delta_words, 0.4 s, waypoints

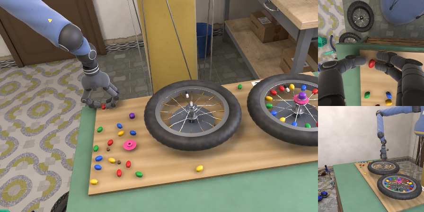R -325 774 885, 0 100 0, 100 0 9, 21, tips 0 -23 158, 15 21 160, -15 21 160. Camera 789, -8 67 74, 99 11 0

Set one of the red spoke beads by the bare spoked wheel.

R up 5 close 13t500506500i500492500m500492500
